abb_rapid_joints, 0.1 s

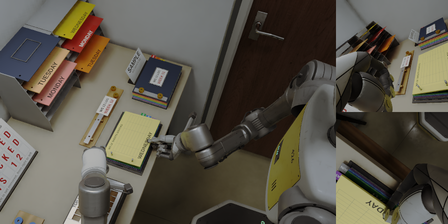R joints 8 15 -51 123 -12 -95 -128, 517 -103 46, 95 1 -31, -31 0 -95, 0, tips 17 42 133, 18 61 136, 7 49 68, -11 46 60. L joints 82 62 -109 106 -12 -1 98, 619 90 160, 13 -23 -96, -49 83 -27, 0, tips 25 -68 95, 24 -59 110, 6 -43 69, -11 -41 63. Torso joints 777. Base. Camera 346 483 1128, 12 -56 -82, -95 -31 8
T_ROB_R: MoveAbsJ [8.4,15.5,-50.5,123.1,-12.3,-95.0,-127.8], vmax, fine, tool0;
T_ROB_R: g_MoveTo 0.0;
T_ROB_R: Set_thumb [17.2,42.0,133.4];
T_ROB_R: Set_index [17.5,60.8,136.2];
T_ROB_R: Set_middle [7.0,48.7,67.5];
T_ROB_R: Set_ring [-10.7,46.4,60.0];
T_ROB_L: MoveAbsJ [82.0,61.7,-109.4,106.0,-12.0,-0.7,98.4], vmax, fine, tool0;
T_ROB_L: g_MoveTo 0.0;
T_ROB_L: Set_thumb [25.1,-68.0,94.6];
T_ROB_L: Set_index [24.0,-59.1,110.1];
T_ROB_L: Set_middle [5.9,-43.2,69.4];
T_ROB_L: Set_ring [-10.9,-41.1,63.0];
Set_torso [776.7];
Set_base [0.0,0.0,0.0];

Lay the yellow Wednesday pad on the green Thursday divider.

T_ROB_R: MoveAbsJ [8.2,15.1,-51.1,127.3,-12.9,-99.3,-128.4], vmax, fine, tool0;
T_ROB_R: Set_thumb [17.2,39.5,133.6];
T_ROB_R: Set_index [17.6,63.2,135.5];
T_ROB_R: Set_middle [6.9,48.7,67.4];
T_ROB_R: Set_ring [-10.6,45.6,60.6];
T_ROB_L: Set_thumb [23.9,-66.6,104.0];
T_ROB_L: Set_index [23.0,-50.1,75.4];
T_ROB_L: Set_middle [5.9,-43.1,69.3];
Set_base [-0.1,-0.1,0.0];
